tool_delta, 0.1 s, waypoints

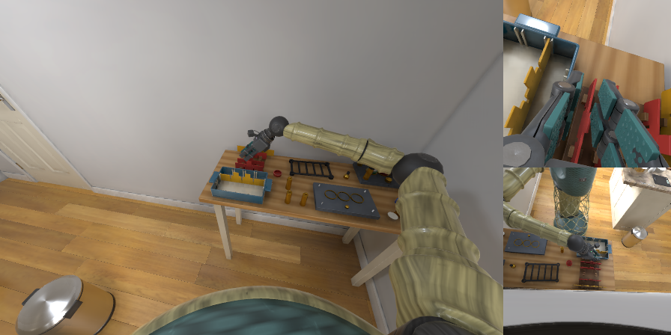R -30 509 698, -64 75 15, 21 -2 98, 21. Camera 642, 0 65 76, 100 0 0

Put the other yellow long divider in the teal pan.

R488575491503499501502
